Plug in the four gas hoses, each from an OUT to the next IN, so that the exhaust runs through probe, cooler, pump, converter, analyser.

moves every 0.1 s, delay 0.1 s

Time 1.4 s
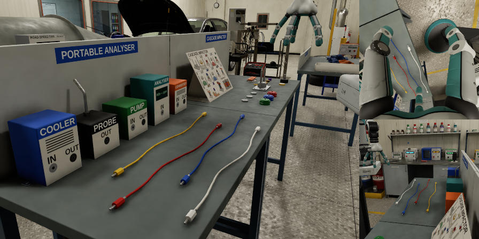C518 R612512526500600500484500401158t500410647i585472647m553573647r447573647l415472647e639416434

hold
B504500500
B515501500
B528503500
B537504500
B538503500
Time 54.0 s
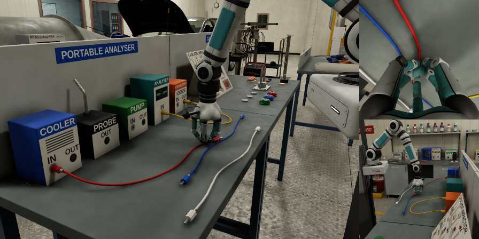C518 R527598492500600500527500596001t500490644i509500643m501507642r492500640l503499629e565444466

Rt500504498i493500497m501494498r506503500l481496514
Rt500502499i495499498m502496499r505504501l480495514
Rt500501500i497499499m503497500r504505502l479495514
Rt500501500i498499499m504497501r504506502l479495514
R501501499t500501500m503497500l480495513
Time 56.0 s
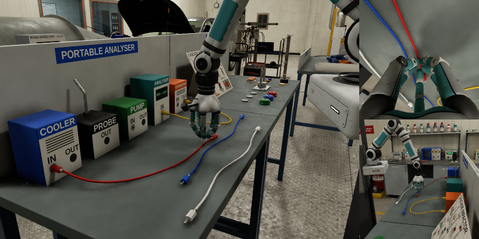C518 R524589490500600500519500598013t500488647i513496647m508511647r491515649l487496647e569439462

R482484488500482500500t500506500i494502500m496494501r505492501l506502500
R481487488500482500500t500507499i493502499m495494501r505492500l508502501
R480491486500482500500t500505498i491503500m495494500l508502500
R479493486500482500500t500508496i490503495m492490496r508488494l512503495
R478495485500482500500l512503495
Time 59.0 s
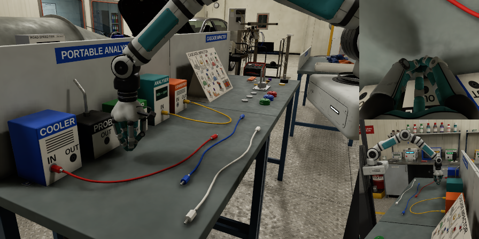C518 R463589463499600501400499502001t500491647i513495648m509505650r497505650l489497649e543463446

R501499501i495505496r502493497l505504497
hold
Ri496505497r501493497
R501498501i496505497m495493496
hold
Rr502493497
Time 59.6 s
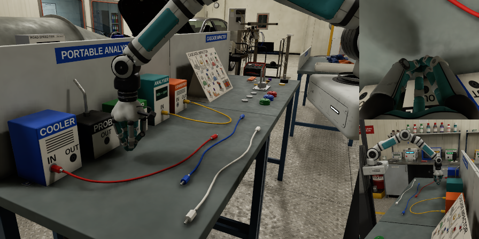C518 R463589463499600501400499502000t500491646i514495647m509505651r497504650l488497649e543463446

hold
Rm494493496
R501497501m495493496l505503497
R503489500500501500500t500497499i503503498m499499498r498500499l498501498
R506480500500503500500t500484500i515499500m508511499r490512500l484497499
R508479500500508500500t500477500i523496500m515522499r484519498l476494498
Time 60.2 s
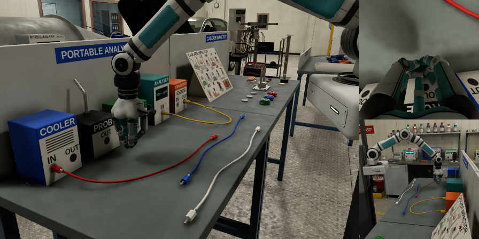C518 R463586463499600501400499503002t500490646i516495646m510505650r497505650l486497649e543462446

R509483502500514500500t500479500i521495500m513519496r484520496l478494498
R512487503500517500500t500489500i511496500m508513497r488516497l487495499
R514489505500518500500i503498500m502506498l496498499
R517490507500518500500i499499501m499503500r498504500l501499500
R519492508499518500500i498500500
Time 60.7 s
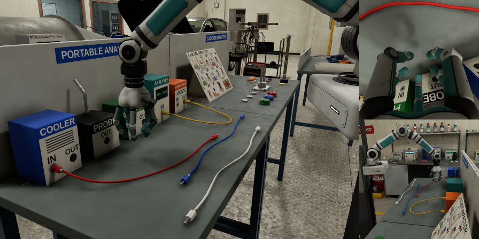C518 R469578464499600501405498531049t500467646i536490647m522525647r480525647l464491647e549454446

R521493509499519500500i497500500l502500500
R523493510500519500500t500501500m499500500l502500500
R526494511500518499500i498500500l502500500
R527496512500518499500i498500500l502500500
R527497513500518500500m499500500r501500500
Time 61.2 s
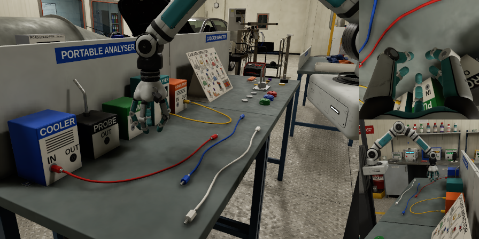C518 R481575469499600501422499562049t500468646i533490647m520526647r480526647l467491647e555446448

R528496513500518500500
R530497513500518500500i499500500l501500500
R530498514500518500500
R529499515500518500500i499500500l501499500
R530499515500518500500
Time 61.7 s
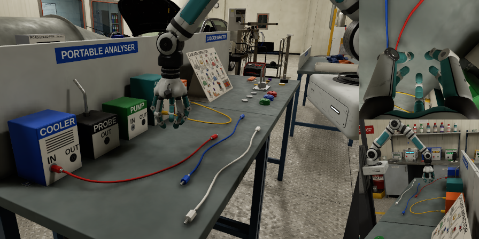C518 R497574477499600501448499585048t500468646i531490647m519526647r481526647l468491647e563439451

R530500514499518499500l501500500
R530501514499518499500
R529503515500518500500
R529503514500518500500
R528505513500518500500
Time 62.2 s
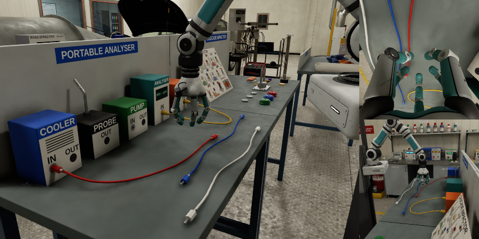C518 R512575485500600500480500598048t500468646i531490647m519526647r481526647l469490647e571434454

R527506513500518500500
R526508513500519500500
R524511512500518500500
R520514510500517500500
R517516508500515500500
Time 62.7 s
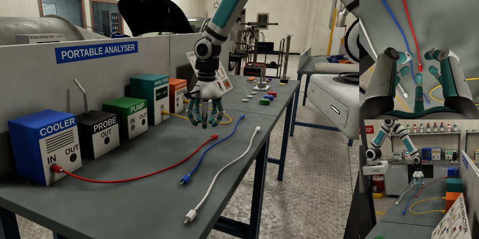C518 R526580491500600500515500599048t500468646i531490647m519526647r481526647l469490647e575433459

R512517505500511500500
R507516502500506500500
R504510501
hold
R501499500501500500500
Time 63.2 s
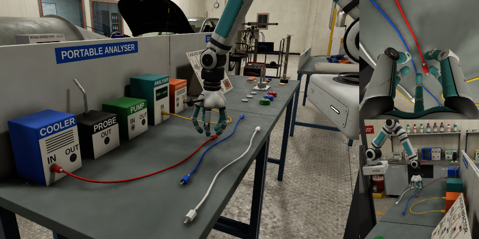C518 R530588494500600500529500596048t500468646i531490647m519526647r481526647l469490647e573437464

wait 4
R501499499
hold
hold
hold
R501505500500502500500
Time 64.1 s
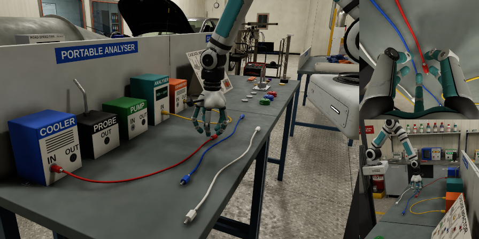C518 R530588493500600500529500596048t500468646i531490647m519526647r481526647l469490647e573437463

R501511501500504500500
R501515501500504500500
R502516501499504500500
R502513500
R501510500t500501500i498500500m498498500r501499500l502500500
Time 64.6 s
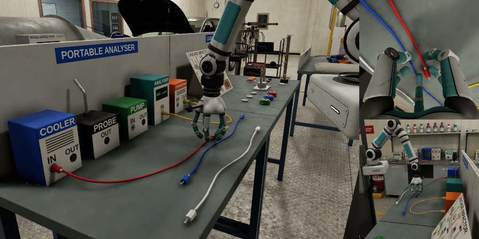C518 R530594494500600500535500594048t500468646i531490647m519526647r481526647l469490647e569441466

R501508500t500504500i495501500m496495500r503496500l505502500
R501505500t500508500i492502500m495493500r505493500l508503500
R501502500t500510501i490503500m494491500r506491500l510503500
Rt500511500i489504500m493491500r507490500l511504500
Rt500505500i495502500m496495500r503495500l505502500
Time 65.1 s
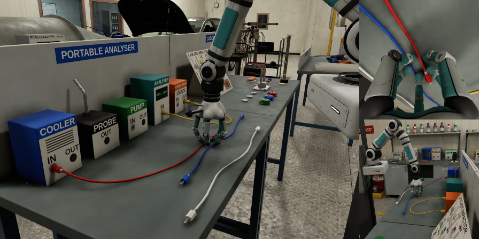C518 R531597494500600499535500594034t500475647i524492647m515520647r485520647l476492647e567443468

Rt500505500i494502500m496495500r504495500l505502500
Rt500506497i491503495m494492495r506493495l508503496
Rt500518490i476508485m485479484r515479484l524508485
Rt500528481i465511472m478469470r522469470l535512472
Rt500527483i470510476m480472474r521471473l532510475
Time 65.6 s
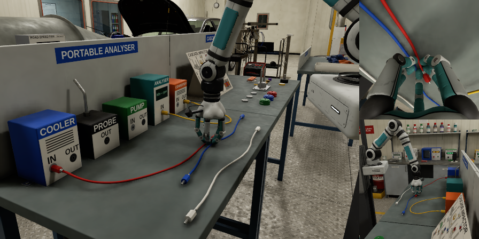C518 R530598494500600500535500594018t500482647i513496645m509513646r490514646l485495646e567444468

Rt500519488i479508484m486483484r515476481l520506484
Rt500513493i487505491m491491492r510483489l512504492
Rt500509495i492503495m494495496r507487493l507502495
Rr507488493
Rt500509496i493503496m494495496r506488493l507502496
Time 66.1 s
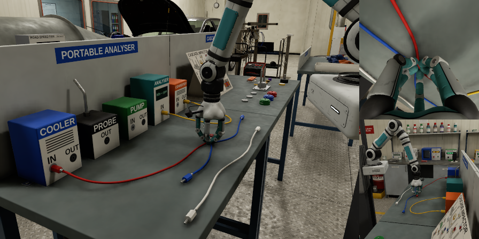C518 R530598494500600500535500594012t500484646i510496644m507507643r492514646l490497643e567444468

Rl506502496
Rt500509496i493503496m494496497
Ri492503495m494495496r507488493l507502496
Rt500511495i491503494m493494495r508486492l508502495
Rt500511494i490504493m492493494r508486491l509503494
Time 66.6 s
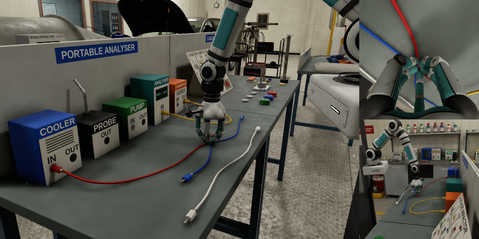C518 R530598494500600500535500594012t500483646i511496644m508507644r492514646l490497644e567444468

Rt500512494i489504493m492492494r509485491l510503494
Rt500512493m492492493r509485490
Ri488504492r509484490l511503493
Ri489504493r508485491l509503494
Rt500503497i498501497m498500498r503493495l501500498
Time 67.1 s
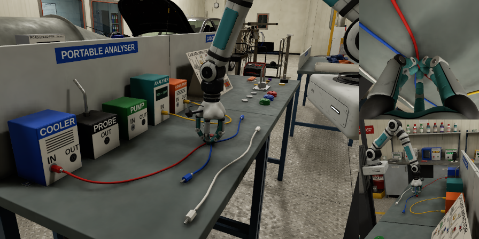C518 R530598494500600499535500594012t500484646i510496644m507507644r492514646l490497643e567444468

Rt500491499i512497501m506512502r494505499l487495502
Rt500485500i519494502m511519503r489512500l480493503
Rt500484501i519494503m510520504r489513501l480493503
Rt500491501m508514502r493510502l487496502
Rt500496501i505498501m504507501r497504501l494498501
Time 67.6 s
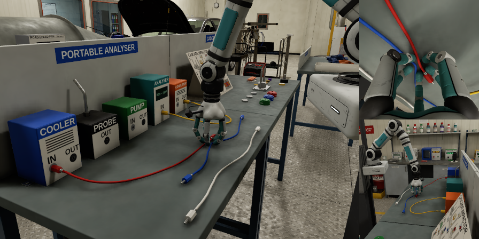C518 R530598494500600500535500594039t500471646i526492646m516521646r484522646l474492646e567444468

Rt500500501l499500501
Rt500501500
Rm501501501
Rm500499500
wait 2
R501492500501498500500
R501484500501496500500m500499500l500500499
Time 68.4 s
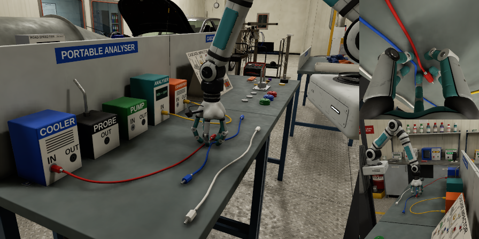C518 R531598494500600500535500594049t500468646i531490647m519527647r481526647l470490647e567444468

R501479499500494500500l500500499
R501479499500492500500
R501484500500493500500
R501491499500495500500
R501496499500497500500
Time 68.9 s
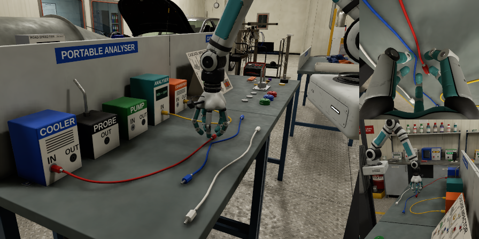C518 R531588494500600500524500597048t500468646i531490647m519526646r481526647l470490646e572437464

hold
hold
hold
R504501508t500503500i497501500m498498500r502497500l502501500
R507503515500499500500t500505500i496502500m497496500r503496500l504501500
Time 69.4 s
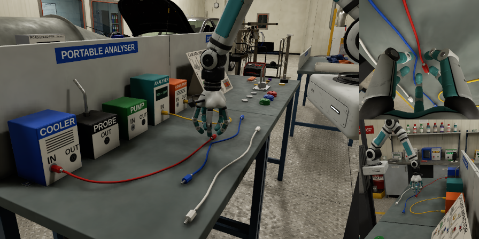C518 R531588494500600500522500598048t500468646i531490647m519526646r481526647l470490646e573437463

R510506519499497500500i495502500r503496500
R510509519500497500500t500504500i495502500m497496500r503496500l504501500
R508512515500497500500t500501500i499500500m499499500r501499500l502500500
R505512509500497501500t500507497i490503496m494492496r506491496l510503496
R503511504t500501500i499500500m499499500r501499500l500500501
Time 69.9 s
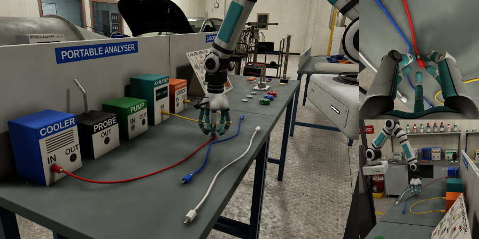C518 R535593503500600499517501599036t500474646i525492647m516522646r485521647l474491646e573440470

R502509502501499500500t500501500i498501500m499498500r501498500l501501500
R501507500500499500500t500507497i490503495m494492495r506492495l509503495
R500504500500499500500t500499501i502499501m501501501r499502501l500500501
R497501501500498500500
R493500503500497500500t500496502i507498503m504506503r497506502
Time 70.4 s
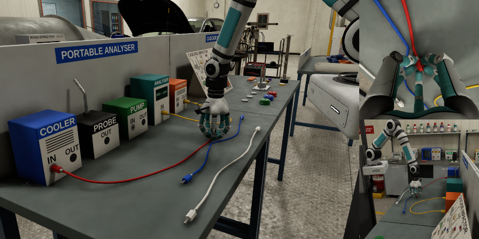C518 R535597504500600500514500599026t500478645i520494645m512516644r487517645l480494644e571444473

R487501505500495500500t500496501i503499501r498504501
R484500507500492500500t500497501m500501500r499501500
R483499507500491500500
R485499507500492500500t500501500l499500500
R488499505500495500500
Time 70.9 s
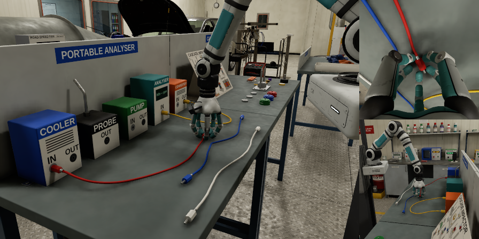C518 R527597507501600499502501600036t500473647i524492647m515521646r485521646l477493647e568447473

R492499503500497501500t500499499i502499500m501501500r499501500l497499500
R497499501t500495500i505498500m503504500r497504500l494498500
R500498501t500493500i506498500m504505500r496505500l494498500
Rt500495500r497504500
Rt500498500
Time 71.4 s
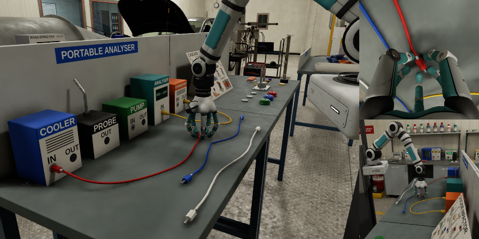C518 R524597509500600499498501600045t500469647i529490646m518524646r482524646l471491647e567448474

hold
hold
R501490497501498500500
R500481493501497500500
R498478484500496500500
R497481475499494500500
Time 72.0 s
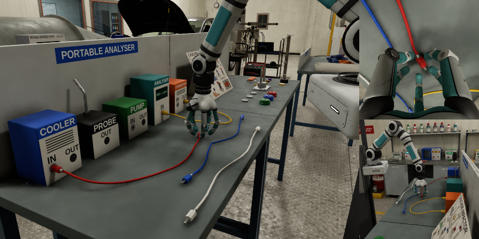C518 R524593507500600500495500600048t500468647i530490647m519526646r481526646l470490647e568445472

R496488475500494500500
R498495481500496500500
R499499490
hold
R501499500
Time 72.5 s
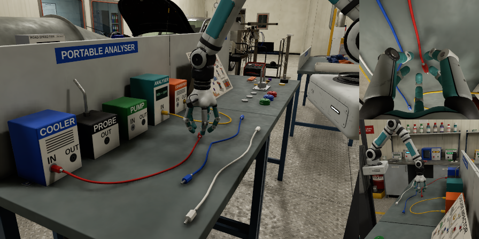C518 R522588497500600500487500599048t500468647i530490647m519526646r481526646l470490647e569440465

hold
R501500500500501500500t500502500i499501500m499499500r501499500l502501500
R501505500500503500500t500503499i496501499m498497499r502497499l504501499
R500510500500505500500t500511496i485505494m491487494r509487494l516505494
R500513501500507500500t500502500i498501500m499499500r501499500l501500500
